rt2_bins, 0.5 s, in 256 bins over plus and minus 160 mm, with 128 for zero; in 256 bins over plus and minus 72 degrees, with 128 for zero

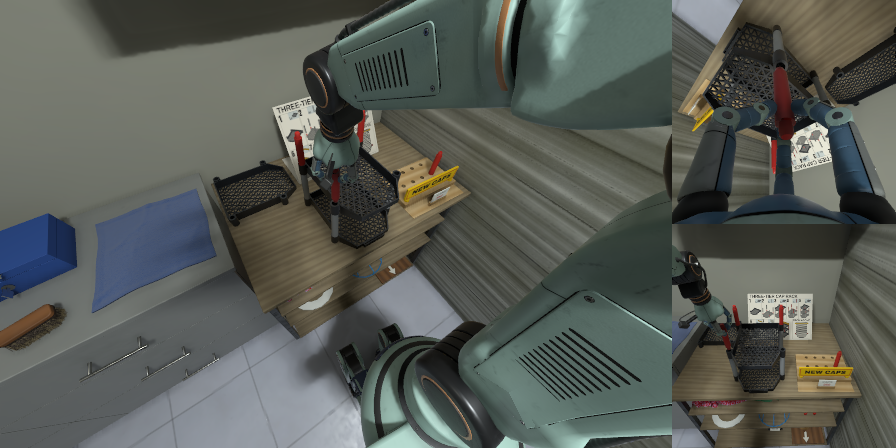R 418 25 316, 28 -9 -96, 87 45 21, 18, tips 0 -18 146, 16 9 147, -14 8 146. Base. Camera 41 182 691, 53 -22 -82, -39 -92 0

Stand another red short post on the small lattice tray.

0 128 129 117 128 128 128 248 128 128 128 128 128 128 128 128 128 128 128 128
